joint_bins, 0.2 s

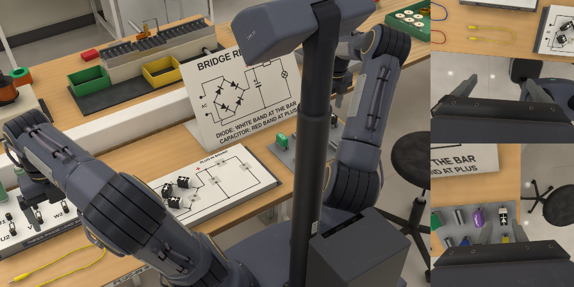R joints 38 33 9 76 -25 62 -21, 465 -506 82, 0 0 -100, 0 -100 0, 42. L joints 0 -13 -15 101 -23 86 -15, 287 392 290, 0 0 -100, 0 -100 0, 110. Torso joints 530. Base. Camera -459 377 1015, 68 -33 -65, -49 -87 -8

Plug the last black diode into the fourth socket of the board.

129 134 126 128 127 121 128 97 128 128 128 128 128 128 128 255 128 128 128 128
